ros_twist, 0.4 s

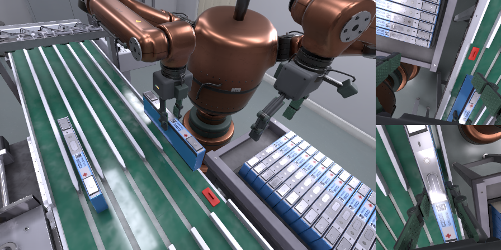R 569 -187 127, 0 0 -100, -71 71 0, 31. L 625 94 232, 0 0 -100, 71 -71 0, 138. Camera 1016 -113 577, -70 -2 -71, -15 98 11

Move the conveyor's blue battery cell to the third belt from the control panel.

right_twist: {linear: {x: 0.149, y: -0.050, z: -0.001}, angular: {x: 0.00, y: 0.00, z: 0.00}}
right_gripper: {position: 0.000}
left_twist: {linear: {x: 0.000, y: 0.000, z: 0.000}, angular: {x: 0.00, y: 0.00, z: 0.00}}
left_gripper: {position: 0.138}
